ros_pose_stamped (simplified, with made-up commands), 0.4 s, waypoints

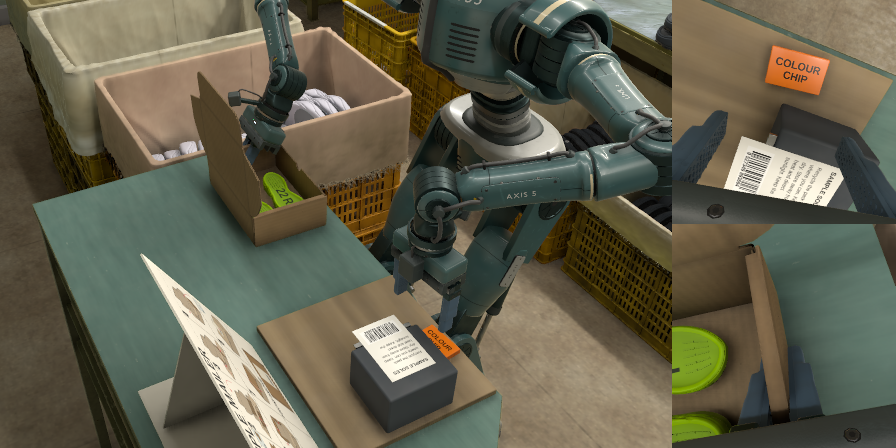R 448 -220 22, 55 -3 -83, -3 -100 2, 9. L 413 383 124, 0 -1 -100, -13 99 -1, 90. Base. Camera 972 1055 966, -40 -67 -62, -87 50 2
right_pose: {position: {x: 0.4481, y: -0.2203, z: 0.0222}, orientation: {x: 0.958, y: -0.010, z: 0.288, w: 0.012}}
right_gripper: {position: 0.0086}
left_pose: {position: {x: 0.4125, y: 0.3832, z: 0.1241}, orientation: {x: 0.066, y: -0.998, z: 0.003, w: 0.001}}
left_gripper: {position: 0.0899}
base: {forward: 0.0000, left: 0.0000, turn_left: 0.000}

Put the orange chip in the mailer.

right_pose: {position: {x: 0.4490, y: -0.2229, z: 0.0169}, orientation: {x: 0.954, y: -0.004, z: 0.298, w: 0.030}}
right_gripper: {position: 0.0006}
left_pose: {position: {x: 0.3755, y: 0.3843, z: 0.0583}, orientation: {x: 0.059, y: -0.998, z: 0.002, w: 0.000}}
base: {forward: 0.0002, left: 0.0001, turn_left: 0.000}
